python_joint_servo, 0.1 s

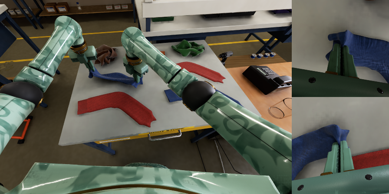R joints 70 -14 -50 56 86 -134 139, 541 68 865, 1 0 -100, -63 -78 0, 3. L joints 66 30 -36 68 97 -134 79, 604 321 867, 1 0 -100, 22 -98 0, 3. Torso joints 274. Base. Head 3 57. Camera 162 4 1295, 54 3 -84, 5 -100 0
right.servo_j([1.219, -0.249, -0.869, 0.981, 1.501, -2.331, 2.434])
right.gripper.move(0.003)
left.servo_j([1.144, 0.529, -0.630, 1.195, 1.700, -2.332, 1.386])
left.gripper.move(0.003)
torso.move(0.274)
base.move(0.000, 0.000, 0.000)
head.move(0.048, 0.999)

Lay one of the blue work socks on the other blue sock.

right.servo_j([1.253, -0.180, -0.932, 1.072, 1.657, -2.387, 2.533])
right.gripper.move(0.001)
left.servo_j([1.164, 0.523, -0.685, 1.284, 1.821, -2.420, 1.565])
left.gripper.move(0.001)
